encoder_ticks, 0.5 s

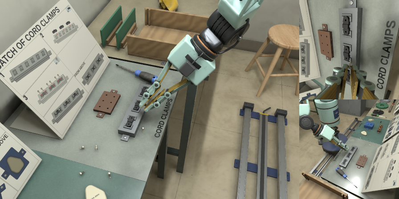R joints 62 52 104 64 47 -25, 583 -569 72, 57 33 -75, -82 13 -56, 8. Torso joints 145. Camera 394 28 726, 21 -67 -71, -96 -29 0
2754,2638,3236,2774,2584,1761,8,145

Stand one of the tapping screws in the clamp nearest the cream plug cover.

2797,2712,3242,2906,2779,1965,9,145
